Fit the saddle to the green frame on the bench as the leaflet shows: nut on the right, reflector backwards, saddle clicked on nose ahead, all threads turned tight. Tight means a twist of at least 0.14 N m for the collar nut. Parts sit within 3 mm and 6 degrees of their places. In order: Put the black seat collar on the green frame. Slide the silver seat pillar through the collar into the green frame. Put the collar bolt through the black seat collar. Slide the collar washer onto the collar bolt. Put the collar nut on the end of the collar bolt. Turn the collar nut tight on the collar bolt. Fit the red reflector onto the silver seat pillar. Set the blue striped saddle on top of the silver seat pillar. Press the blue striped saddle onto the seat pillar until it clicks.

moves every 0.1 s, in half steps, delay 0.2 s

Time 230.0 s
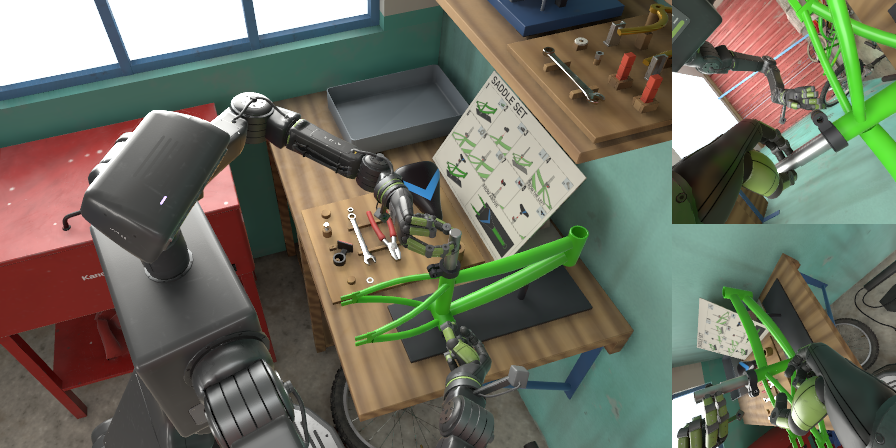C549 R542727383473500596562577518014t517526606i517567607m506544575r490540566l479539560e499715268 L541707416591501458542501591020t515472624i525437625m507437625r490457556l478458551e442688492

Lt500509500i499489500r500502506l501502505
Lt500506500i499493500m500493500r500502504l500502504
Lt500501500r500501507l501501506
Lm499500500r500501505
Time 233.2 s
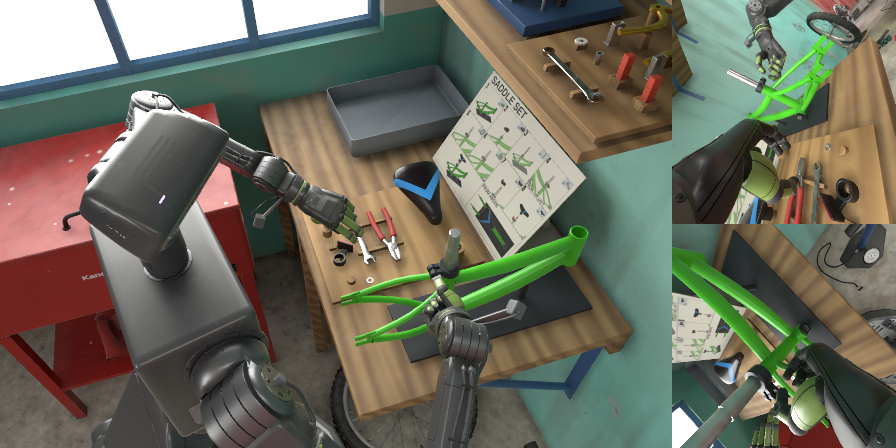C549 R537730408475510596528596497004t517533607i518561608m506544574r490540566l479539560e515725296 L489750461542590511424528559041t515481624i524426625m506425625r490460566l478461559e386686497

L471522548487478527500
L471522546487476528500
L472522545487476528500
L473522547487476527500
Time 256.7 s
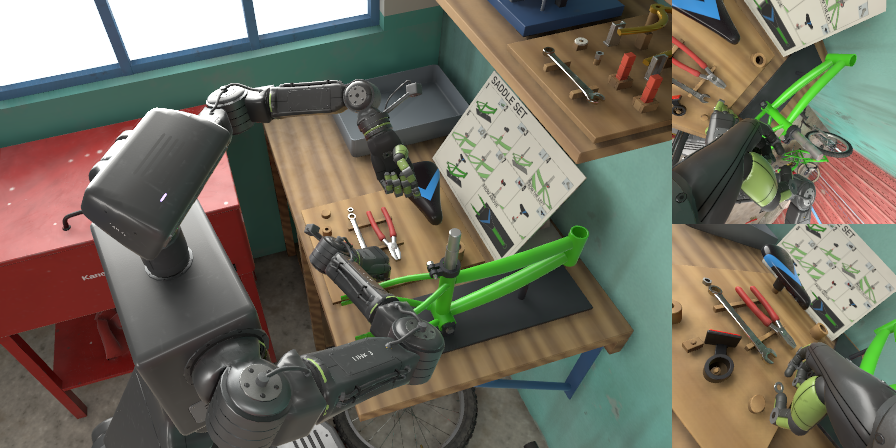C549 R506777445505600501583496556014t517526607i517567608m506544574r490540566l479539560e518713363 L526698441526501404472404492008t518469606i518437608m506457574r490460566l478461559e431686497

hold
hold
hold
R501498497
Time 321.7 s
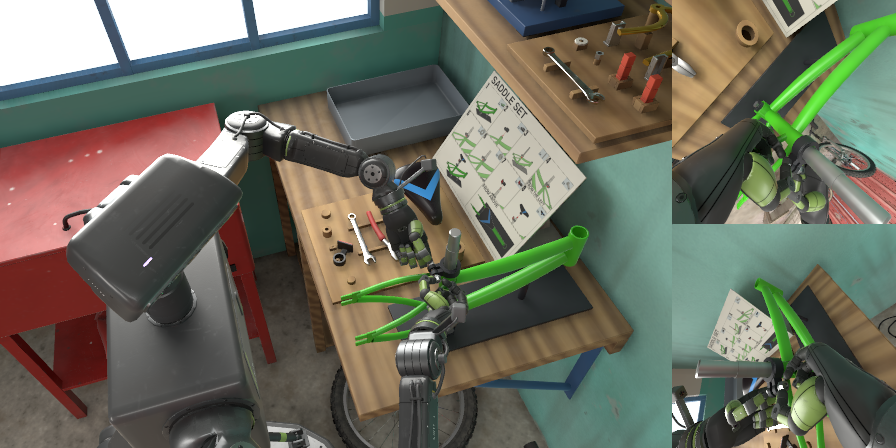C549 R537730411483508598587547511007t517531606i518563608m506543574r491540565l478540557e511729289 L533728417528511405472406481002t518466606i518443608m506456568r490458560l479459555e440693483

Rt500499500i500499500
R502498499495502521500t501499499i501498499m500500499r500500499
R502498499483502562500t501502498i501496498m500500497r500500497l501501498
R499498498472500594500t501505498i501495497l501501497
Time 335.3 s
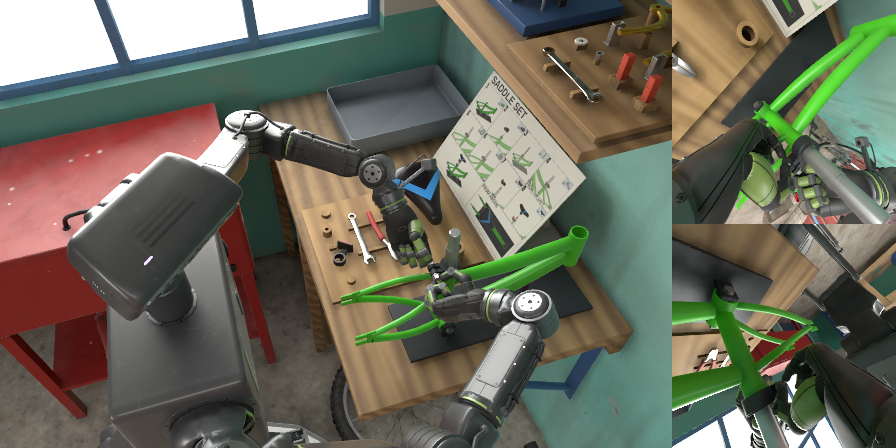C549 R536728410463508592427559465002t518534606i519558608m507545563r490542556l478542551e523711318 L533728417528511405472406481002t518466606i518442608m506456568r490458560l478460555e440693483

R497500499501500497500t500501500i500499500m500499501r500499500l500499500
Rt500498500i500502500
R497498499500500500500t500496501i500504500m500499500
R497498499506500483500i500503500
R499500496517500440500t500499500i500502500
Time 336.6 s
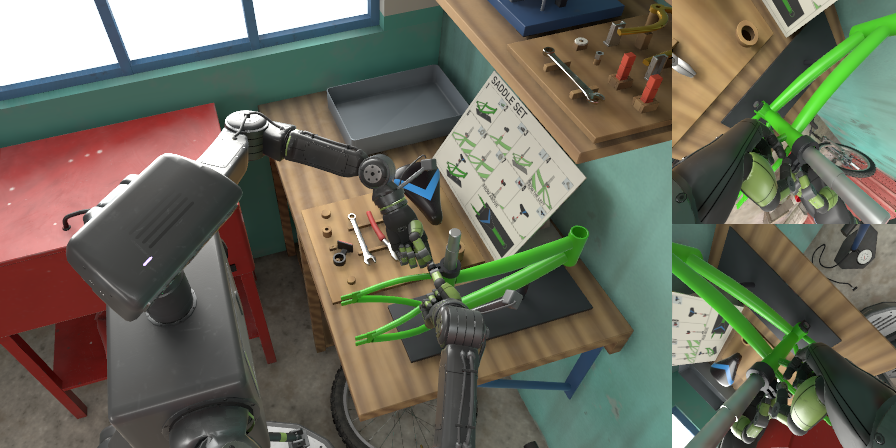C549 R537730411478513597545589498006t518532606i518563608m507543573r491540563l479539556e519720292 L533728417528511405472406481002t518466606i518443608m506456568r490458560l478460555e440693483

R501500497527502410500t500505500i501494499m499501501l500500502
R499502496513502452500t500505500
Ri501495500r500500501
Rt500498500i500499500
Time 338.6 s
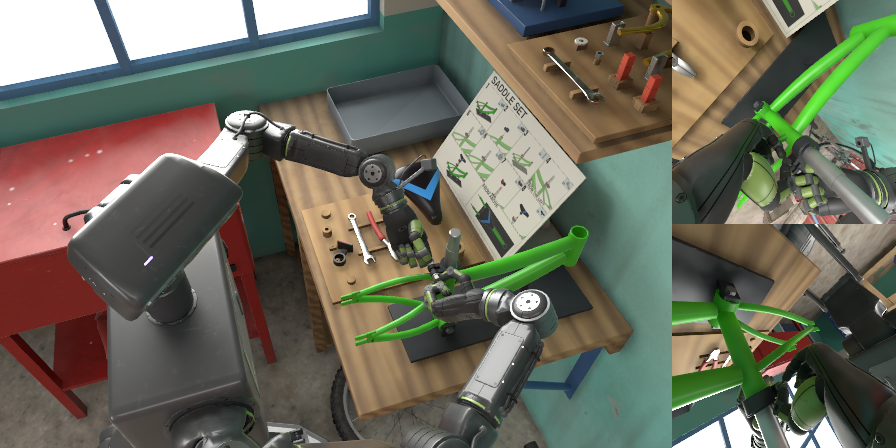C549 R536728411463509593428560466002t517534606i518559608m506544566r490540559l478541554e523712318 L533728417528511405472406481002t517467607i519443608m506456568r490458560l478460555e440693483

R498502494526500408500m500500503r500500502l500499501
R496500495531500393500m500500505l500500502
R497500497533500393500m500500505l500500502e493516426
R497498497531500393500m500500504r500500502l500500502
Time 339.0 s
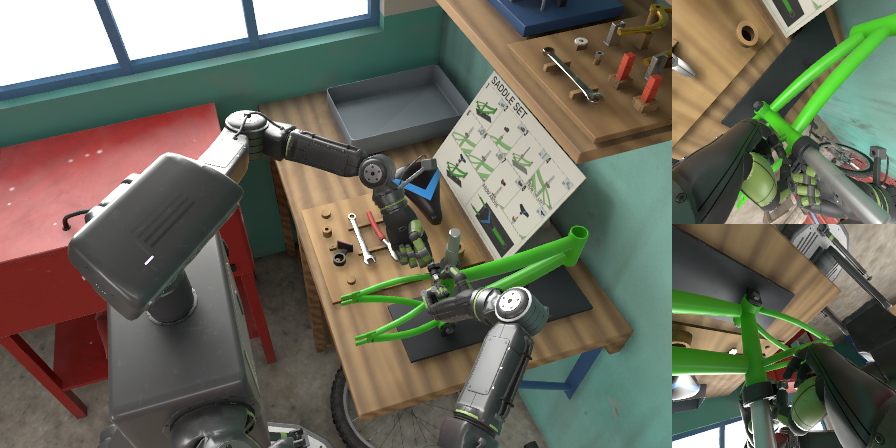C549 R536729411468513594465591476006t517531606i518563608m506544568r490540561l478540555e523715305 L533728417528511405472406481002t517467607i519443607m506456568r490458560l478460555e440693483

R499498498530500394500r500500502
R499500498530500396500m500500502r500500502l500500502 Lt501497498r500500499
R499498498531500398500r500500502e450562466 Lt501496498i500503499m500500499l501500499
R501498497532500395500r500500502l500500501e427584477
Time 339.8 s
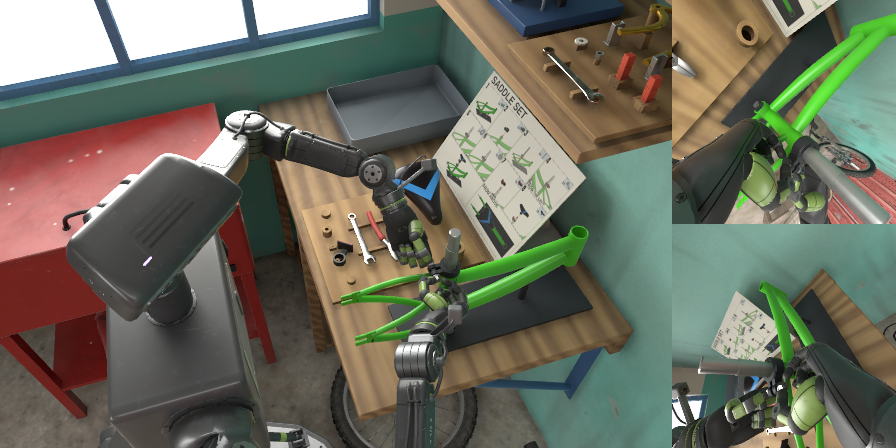C549 R536730411483507598591540513003t517534606i518560609m506543574r490540565l479540559e505734289 L533728417528511405472406481002t517467607i519443608m506456567r490458560l479460554e440693483

R501500497496502512500t501500498i501496497m500500499r500500499l500500499 Lt500497499i500502499
R501500497484502553500t501504497i501494497m500500497r500500497l500500497e544462509
R499498498475500591500t501506497i501494497 Lm500500501
R497496499470500604500t501507497m500500497r500500497 Ll500500501
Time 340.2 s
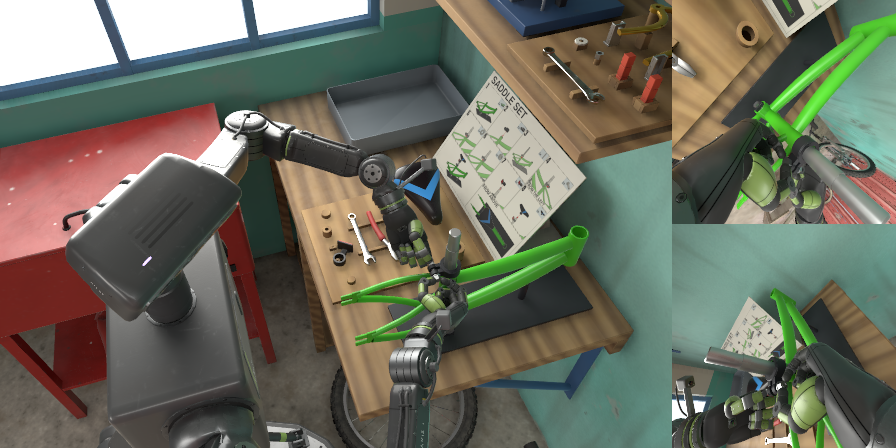C549 R537730411484507598591541512002t517533606i518559608m506543574r490540566l479539560e506734289 L533728417528511405472406481002t518466607i519443608m506456567r490458560l479460554e440693483

R497496499467498607500i501494497m500500497r500500497l501501498
R497496499467498609500m500500497l501501498
R499494498467500609500m500500497r500500497l501501498
R499494498467498609500m500500497r500500497l500500498e522462569
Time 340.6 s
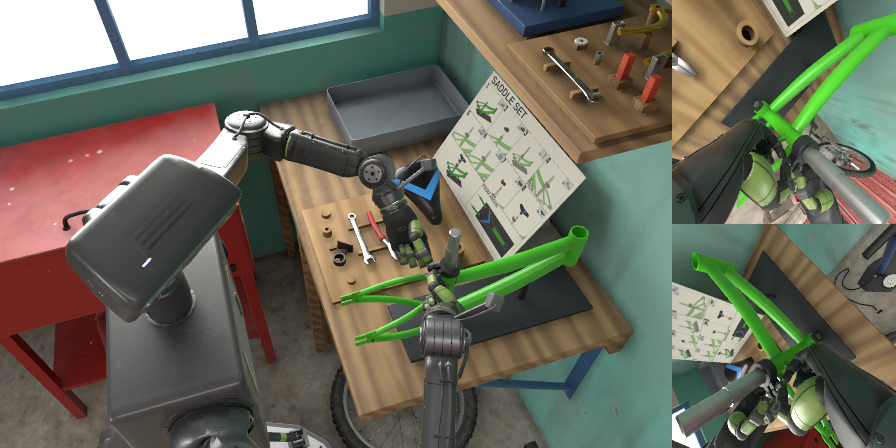C549 R537730411477513596530595494002t518534606i518558608m506543569r490540562l479540556e519720298 L533728417528511405472406481002t517466607i518442608m506456568r490458560l479460555e440693483

R500494500469498609500
R502494499469500607500m500500497r500501497l500500498
R500494500472500594500
R500494500485500555500e501480542
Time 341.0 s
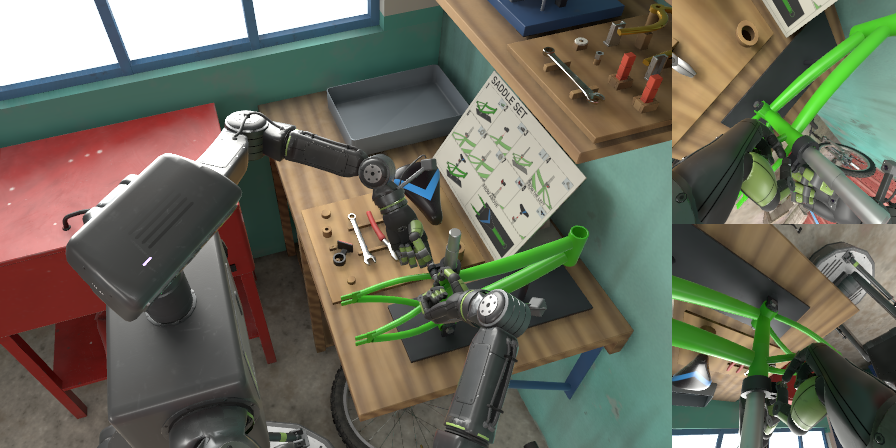C549 R536729411467512594452584473002t517534606i518558608m506543566r491540559l479540554e522714313 L533728417528511405472406481002t517466607i518442608m506456568r490458560l479460555e440693483

Rm500501498r499501499l500501498
hold
hold
Rt500504498i501496498
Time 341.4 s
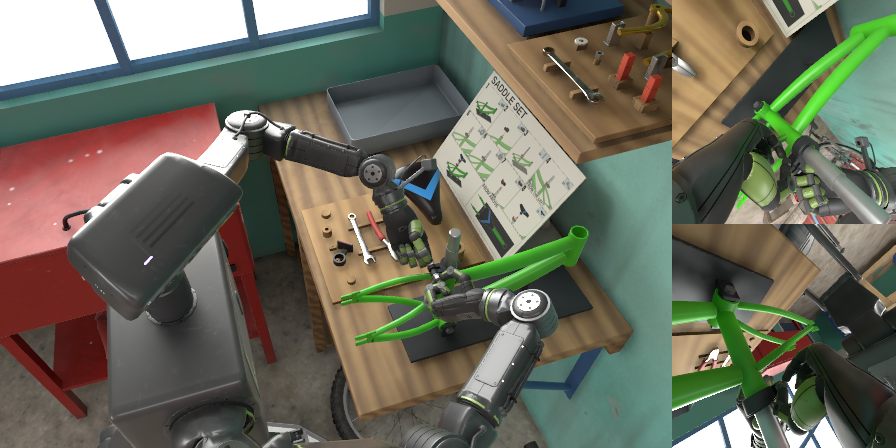C549 R536728411463509593427560466002t518534606i518558608m506544563r490541557l479541552e523712318 L533728417528511405472406481002t517466607i518442608m506456568r490458560l479460555e440693483

R497498499t500501500i500499500m500500501l500500501
Rt500498500i500502500
R497498499502500493500t500496501i499504500
R499500496513500456500
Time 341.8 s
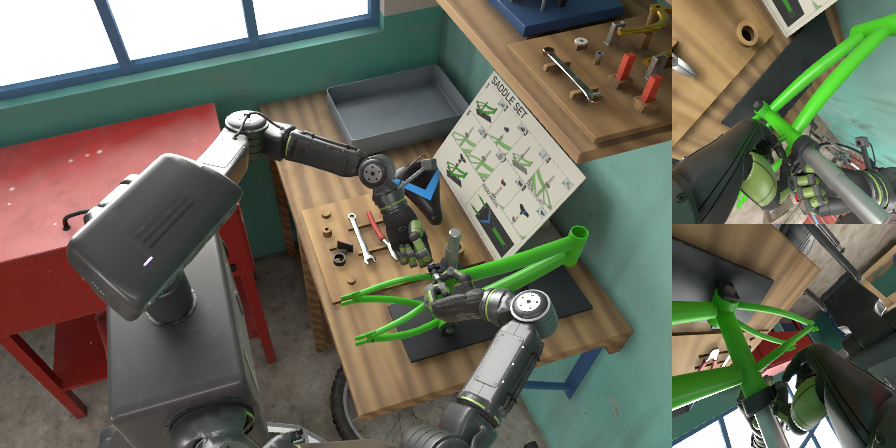C549 R536728411463509593427560466002t518534606i518558608m506544563r490542556l478542551e523712318 L533728417528511405472406481002t517466607i518442608m506456568r490458560l479460555e440693483

R498500494525500415500t500499500i500503500r500499501l501499500
R497500493531500398500m500499505r500499504l501498503
R496500495531500393500m500500506l500499502
R497500497531500393500m500500506r500501505l500499506
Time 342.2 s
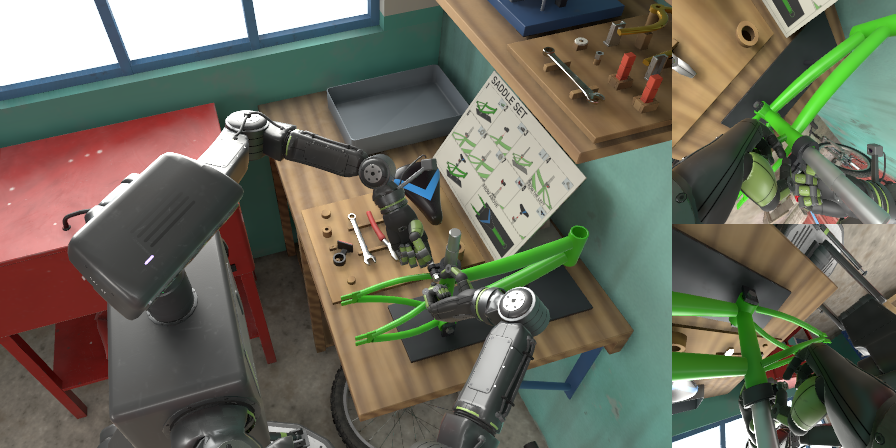C549 R536729411468512594460588475007t518531607i518562608m506544564r490541557l478541552e523715307 L533728417528511405472406481002t517466607i518442608m506456568r490458560l479460555e440693483

R497500499531500393500m500500506r500500505e482522438
R499500498530500396500r500499505
R499498498531500398500m500500502
R500498500530500396500m500500502l501500501e433578477
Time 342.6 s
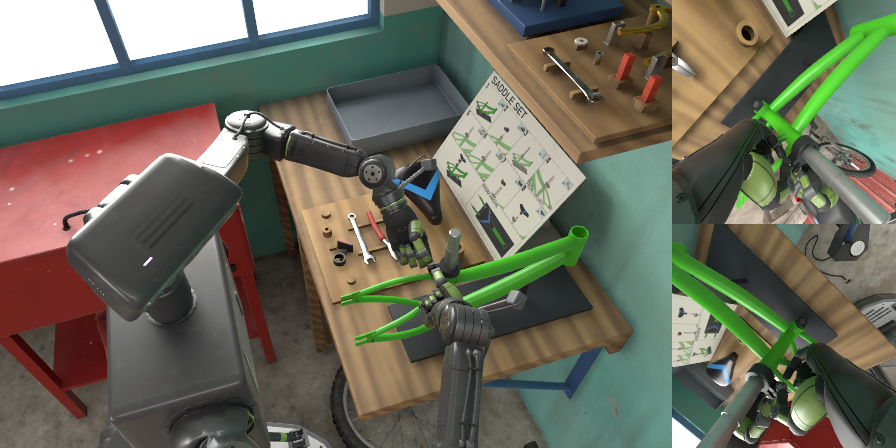C549 R537730411477513597538592496007t518531606i518563608m506544572r490541564l478539558e519720293 L533728417528511405472406481002t517466607i518442608m506456568r490458560l479460555e440692483

R502498499530502400500t500505500i500495500r500500501
R499500498520502436500
Ri500494499l500500501
R504500499503502497500t500498500i500499499
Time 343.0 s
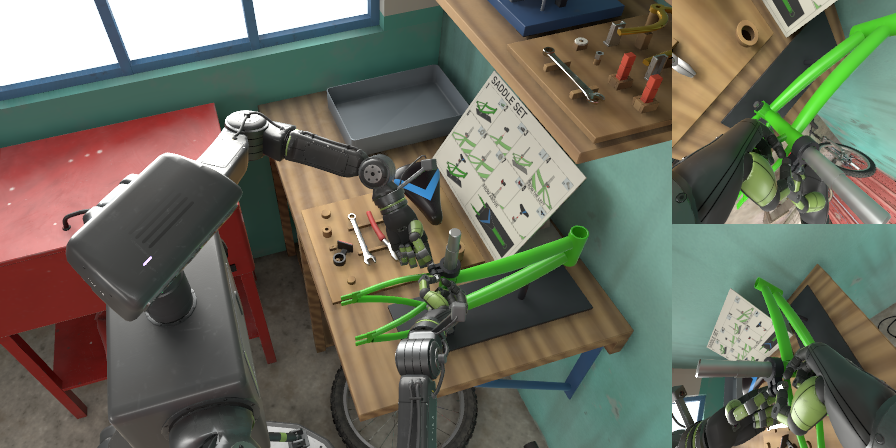C549 R536730411483507598590542512003t518533606i518561608m506543574r490540566l479539559e506734289 L533728417528511405472406481002t517466607i518442608m506456568r490458560l479460555e440693483

R502502499500502504500t500500499i500497498m500500499r500500499l500500499
R499500498487502539500t501503497i501495497m500500497r500500497l500500497
R499498498476500582500t501505497i501494497l501500497e562444517
R499496496470500604500m500500497r500500497
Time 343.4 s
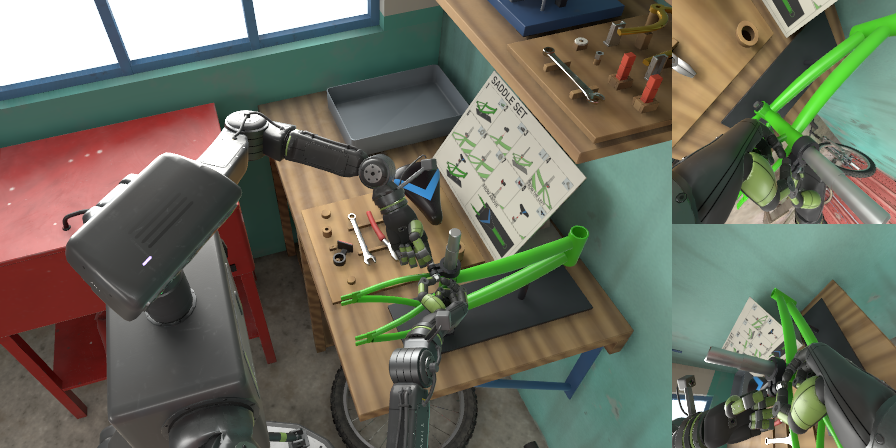C549 R537730411484507598590542512002t517533606i518559608m506543574r490540566l478539559e507733290 L533728417528511405472406481002t517466607i518442608m506456568r490458560l479460555e440693483

R499496496467500607500t500506498i501494498m500500497r500500497l501501498
R497496499467498607500i501494497m500500497l501501498
R497494499469498607500m500500497r500500497l500500498
R499494498467500609500m500500497r500500497l500500498
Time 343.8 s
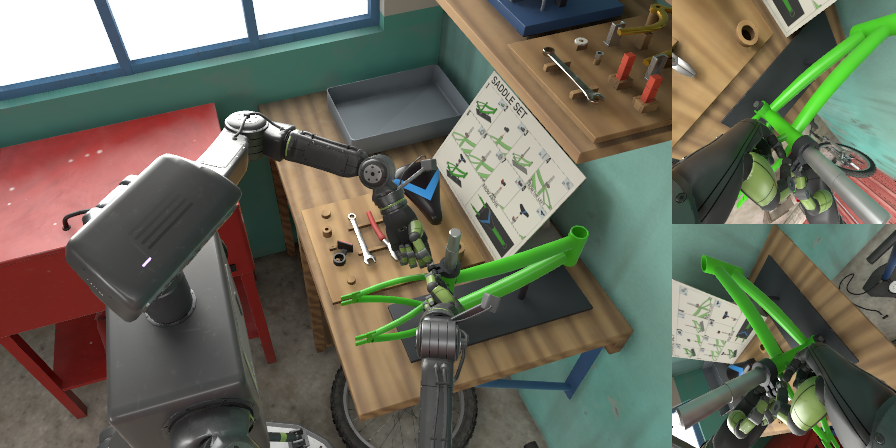C549 R536730411478513597536593495002t518534606i518558608m506543570r490540562l479540556e519721298 L533728417528511405472406481002t517466607i518442608m506456568r490458560l479460555e440693483

R499494498467500609500
R500494500469498609500m500500497r500501497l500501498
R500494500472498603500t500505498i501495497e509460574
R499494498481500567500t500502499i500498499m500500499r499500500l501500500
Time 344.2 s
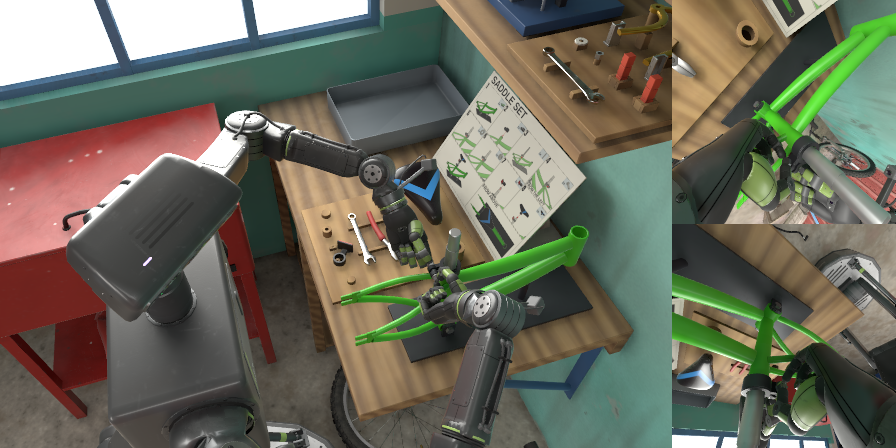C549 R536729411469513594466591476002t518534606i518558608m506543567r490540559l479540553e521717309 L533728417528511405472406481002t517466607i518442608m506456568r490458560l479460555e440693483

R499496498t500499500i500501500m500500502r500499502l500499501
Rt500496501i499503500
R499498496502500495500
R499498496513500461500t500498500i500502500
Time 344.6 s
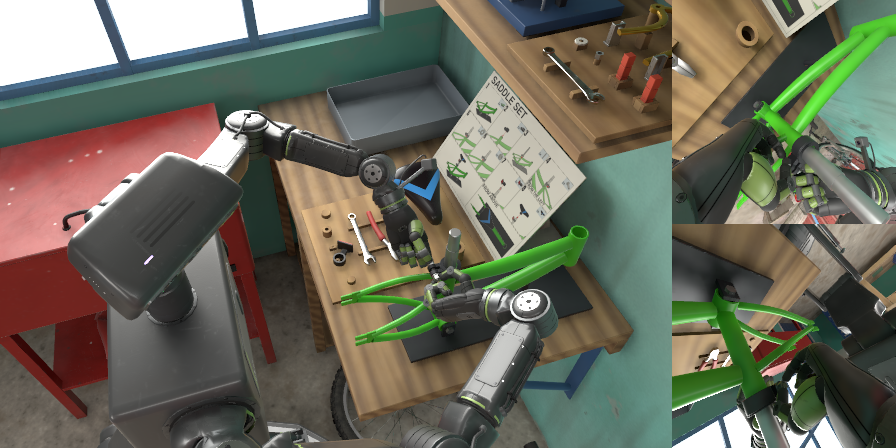C549 R536728411463509593427560466002t517534606i518559608m506543565r490540558l479540553e523712318 L533728417528511405472406481002t517466607i518442608m506456568r490458560l479460555e440693483

R499500496524500418500i500502500m500500502r500500502l501500502e507508435
R496500495528500397500m500500505l501499502
R496502495532500395500m500500506r500500502l501498503
R497500497531500393500r500500502l500499503
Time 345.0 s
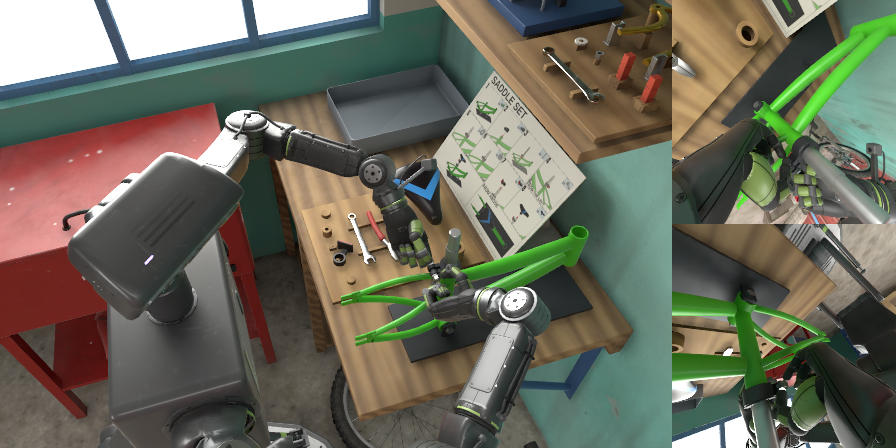C549 R536729411467512594458587474007t517531606i518562608m506543568r490539560l479540554e523713307 L533728417528511405472406481002t517466607i518442608m506456568r490458560l479460555e440693483

R499500498531500393500r500500502l500500502
R500498500530500396500m500500502r500500502
R499498498531500398500r500500502l500500502
R499498498533500397500r500500502e438574473
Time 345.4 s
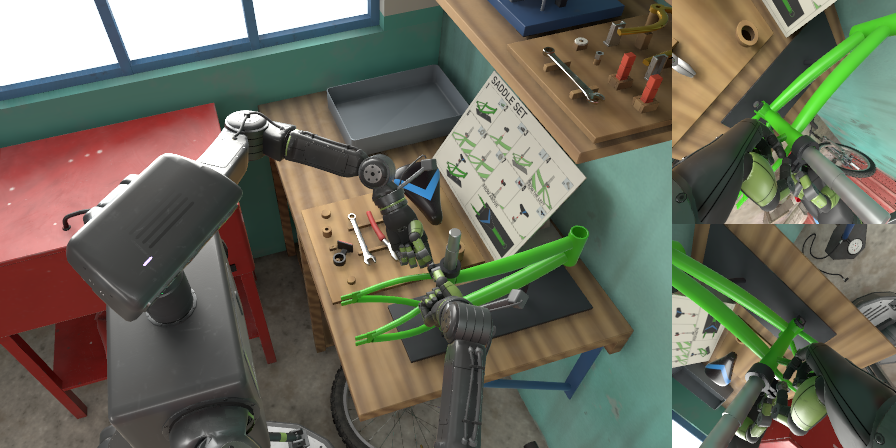C549 R537730411477513596536593496007t517531606i518563608m506543573r490539563l479538557e519720293 L533728417528511405472406481002t517466607i518442608m506456568r490458560l479460555e440693483

R501500497531502398500t500503500i500496500r500501502l500500502
R499500498520502430500t500505500i500494500
R499500498509502473500
Ri501494500
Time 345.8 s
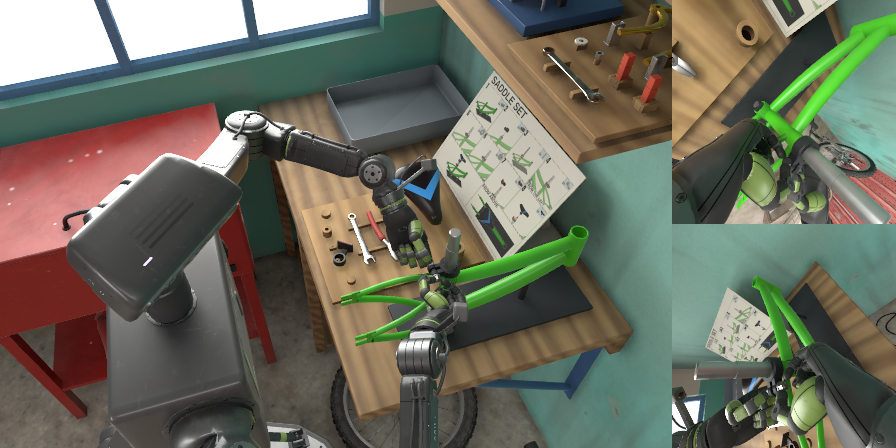C549 R537730411483508598587549511006t517531606i518562608m506543574r490540565l478538559e509731289 L533728417528511405472406481002t517466607i518442608m506456568r490458560l479460555e440693483

Rt500499499i500498498
R499500498492502529500t501502498i501496497m500500498r500500498l500501498
R499498498480500566500t501505497i501494496m500500497r500500497l501500497
R497496499475500585500t501505497i501495497m500500497l501501497
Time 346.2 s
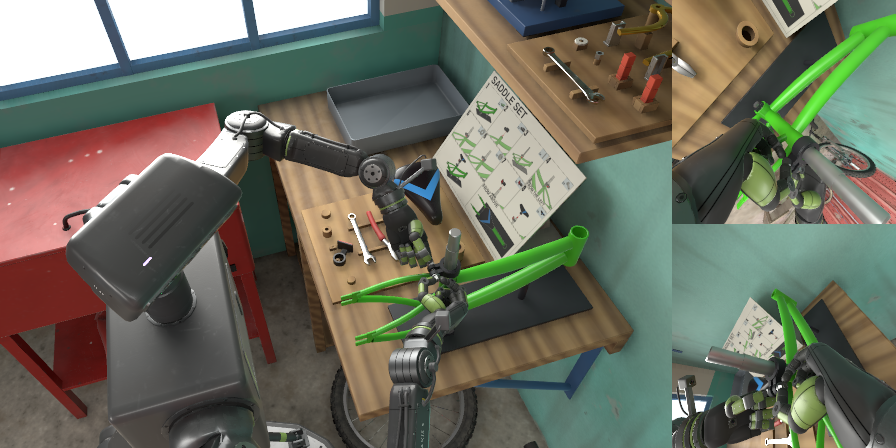C549 R537730411484506599592537512002t517533607i518558609m506543574r490540566l478539560e506734289 L533728417528511405472406481002t517466607i518442608m506456568r490458560l479460555e440693483

R497496499473500590500m500500497r500500497l501501497e554440528
R497496499473498590500m500500497r500500497
R499496498474498592500m500500497l500500498
R499496498474500592500i501494496m500500497r500500497l500500498
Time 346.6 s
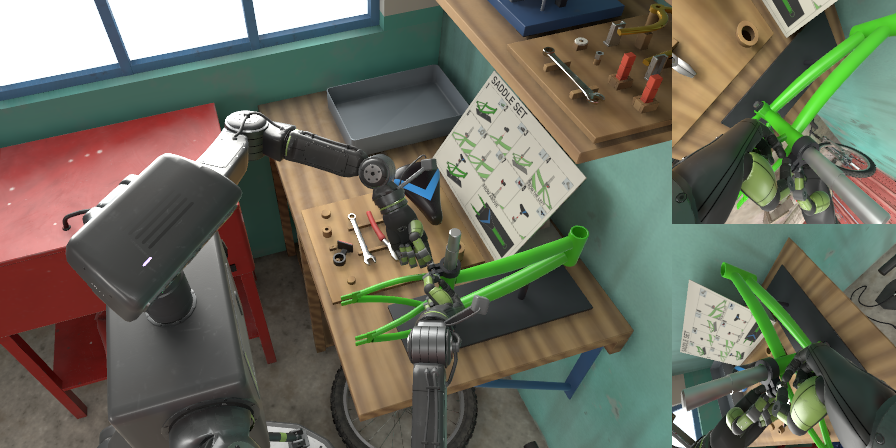C549 R537730411480512597550587500002t518534606i518558608m507543570r490540562l479540556e518722295 L533728417528511405472406481002t517466607i518442608m506456568r490458560l479460555e440693483

R499494498473500590500
R499494498473498590500t499504498m500500497r500501497l500501498
R499494498475498589500
R499494498483500560500m500500497l500501498
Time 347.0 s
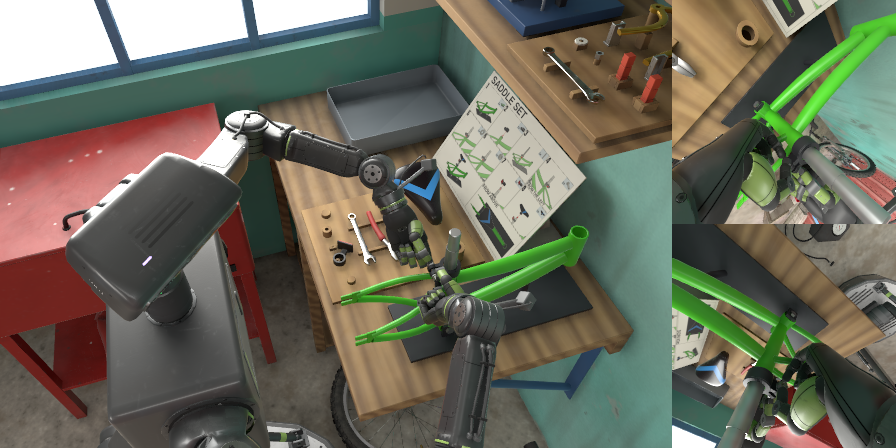C549 R536729411471513595484597481002t519534606i518558608m507543567r491540559l479540554e522716306 L533728417528511405472406481002t517466607i518442608m506456568r490458560l479460555e440693483

R497496499494500524500m500501498r499501498
Rt499503499i501494497m500501498
Rt499501499i501496498m500501499r499501499l500501499
Rt499500500i500497499m500501500r500501500l500501500
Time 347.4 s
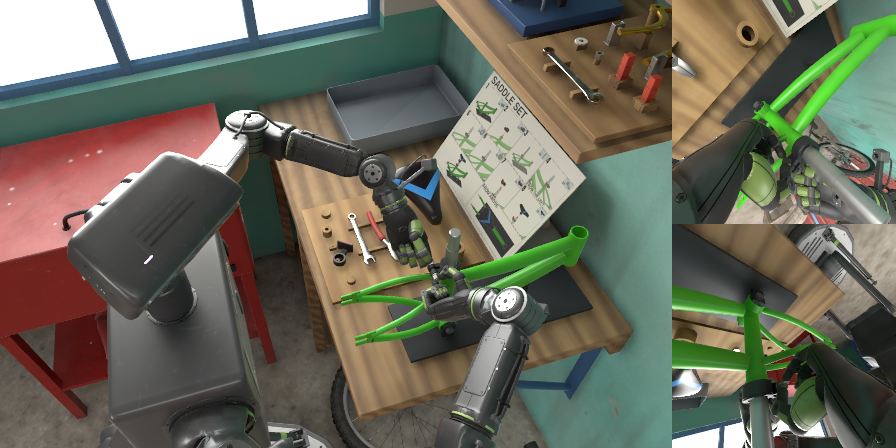C549 R536729411466511593451583473002t518534606i518559608m507544564r490541557l478541552e522715312 L533728417528511405472406481002t517466607i518442608m506456568r490458560l479460555e440692483

R499498498499500498500i500499500m500500501l500500501
Rt500499500i500501500r500499500l500499500
Rt501497500i500503500m500499500r500499500
R497498497501500497500
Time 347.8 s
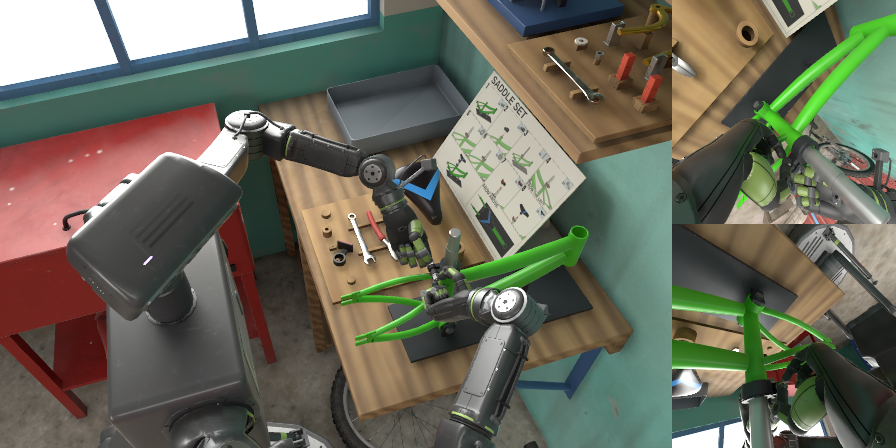C549 R536729411466512593452583472003t518534606i518559608m507545564r490542556l478542552e522714312 L533728417528511405472406481002t517466607i518442608m506456568r490458560l479460555e440692483

R497500497510500464500t500499500
R499502496523500420500i500502500m500500502r500500502l501500501
R499500496531500398500m500500506r500498503l501499504
R499500496531500393500m500499507r500499506l501499503e487522432
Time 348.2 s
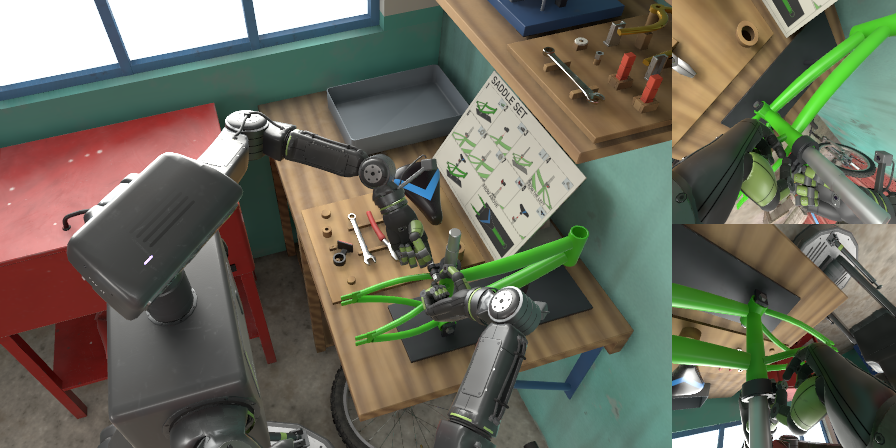C549 R536729411469513594469592477006t518531606i518561608m507544564r490541556l478541551e522716306 L533728417528511405472406481002t517466607i518442608m506456568r490458560l479460555e440693483

R499500496531500393500i500500499m500500506r500499504l500499505
R499500498530500396500m500500505l500499504
R497498499522500429500r500500502l500499504
R497498497509500473500r500500502
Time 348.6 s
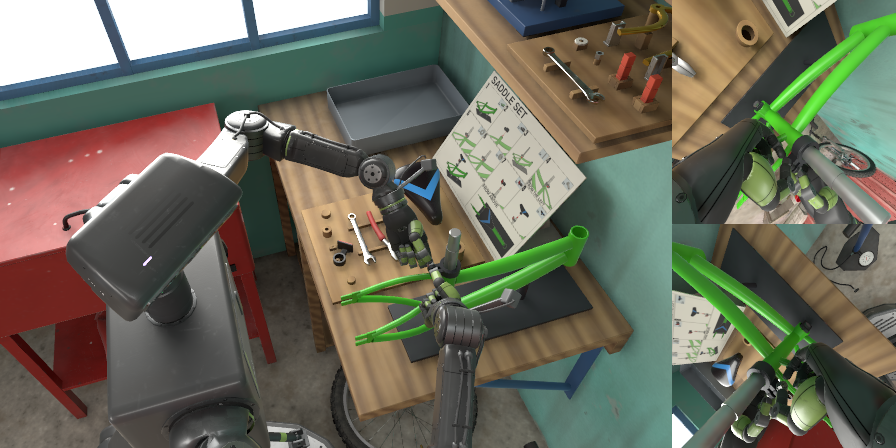C549 R537730411478513597547588499006t518532606i518563608m507543571r490540562l478540556e517723293 L533728417528511405472406481002t517466607i518442608m506456568r490458560l479460555e440693483

Rr500500502
Rr500500502l501500501
R499498498
hold
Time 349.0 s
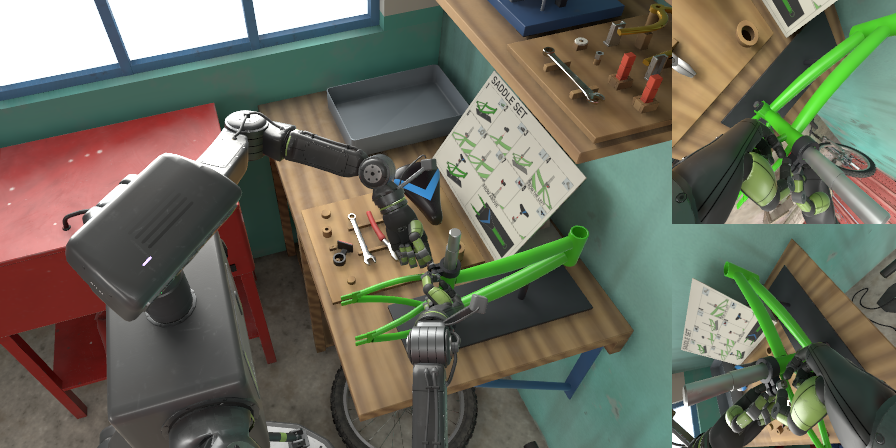C549 R536730411481511597565576504006t518532606i518562607m507543574r490540564l478539559e515725291 L533728417528511405472406481002t517466607i518442608m506456568r490458560l479460555e440693483

Rr500501501
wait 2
Rt499505500i500495500
R498500501
hold
R497500499501500502500t500498500i500500499
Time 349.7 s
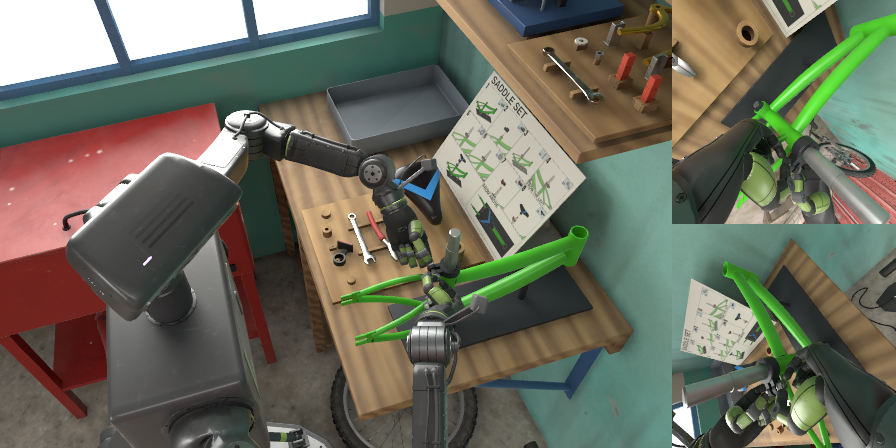C549 R536730411481511597565576504005t518532606i518562608m507543574r490540566l479539560e515725292 L533728417528511405472406481002t517466607i518442608m506456568r490458560l479460555e440693483

R499498498497500514500t502508495i502491495m500500499r500500499l500500499
R499498498492500529500t503518488i504482488m500500497r500500497l500500497
R499496496490500534500t503521487i504482488l501500497
R499496496490500534500i504482488m500500497r500500497
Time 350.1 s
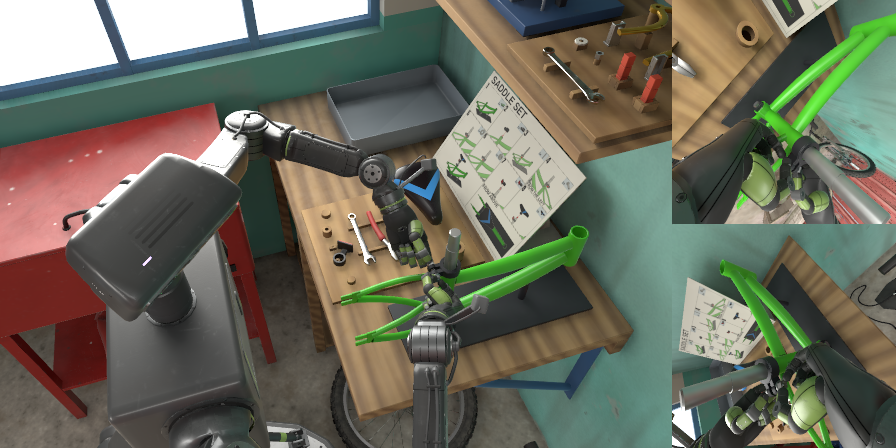C549 R536730411480512597559581502002t517534606i519558607m507543573r490540565l479539559e516724293 L533728417528511405472406481002t517466607i518442608m506456568r490458560l479460555e440693483

R499496498490500536500m500500497r500500497l501501497e517480515
R499496498489500537500t502516490i503485491m500500497
R499498498490500534500t502513492i502488493m500500497r500500497
R499498498490500534500t502515491i503486491m500500497r500500497l500500498
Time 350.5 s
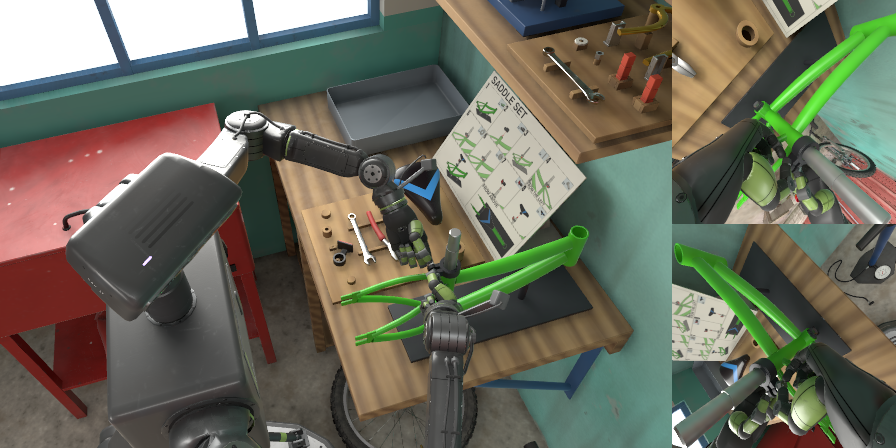C549 R536730411477513597535594496001t517535606i518558607m507543569r490540561l479540555e519720296 L533728417528511405472406481002t517466607i518442608m506456568r490458560l479460555e440693483

R499496498490500536500t503518489i504483489m500500497l500500498
R499496498490500536500t503520487i504481487m500500497r500501497l500500498
R499496498490500534500i504482487l500501498
R499498496490498534500t503518489i504484489m500501498
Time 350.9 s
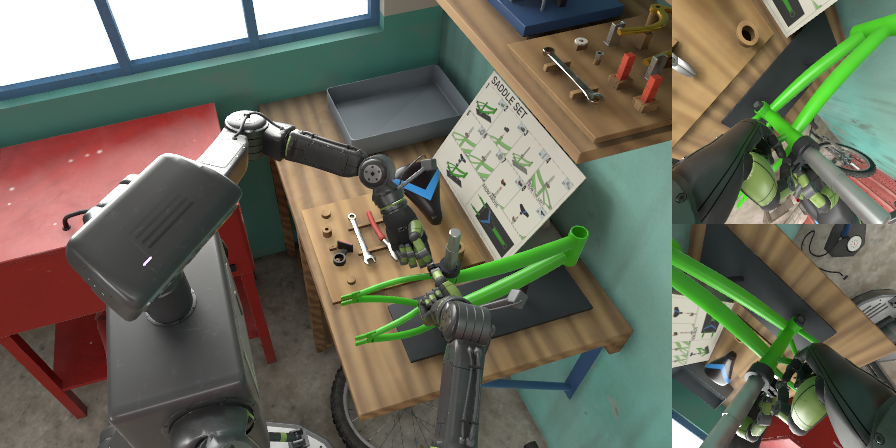C549 R536729411474513596512599489001t517535606i518558608m507544566r491540559l479540553e521718299 L533728417528511405472406481002t517466607i518442608m506456568r490458560l479460555e440693483

R499498498490498534500r499501499
R499496498490500534500t502514492i502487492m500501498r499501499l500501499
R499496496490500534500t502513493i502488493m500501499
R499498498490500534500r500502499
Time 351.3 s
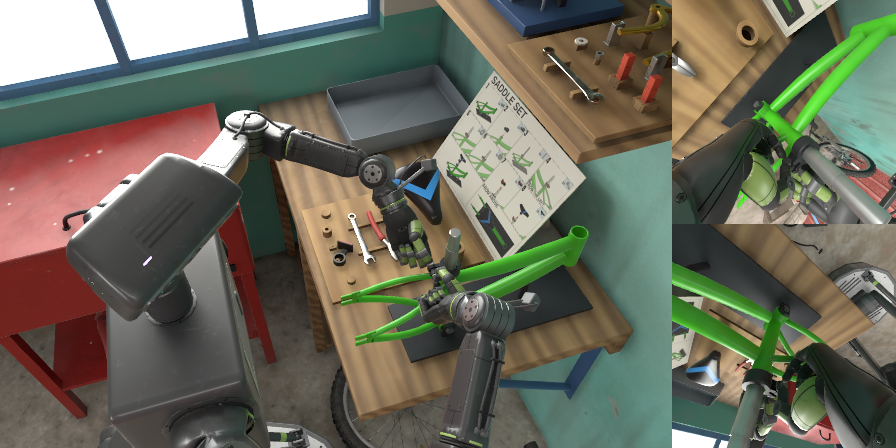C549 R536729411470513594482597481002t517535606i518558608m507544563r490541556l479541551e522716305 L533728417528511405472406481002t517466607i518442608m506456568r490458560l479460555e440693483

R499498498490500534500t503515490i498487491
R497496499490500536500t503514491i503488492
R499496498490500536500t502512493i502490494
R499498498491500531500
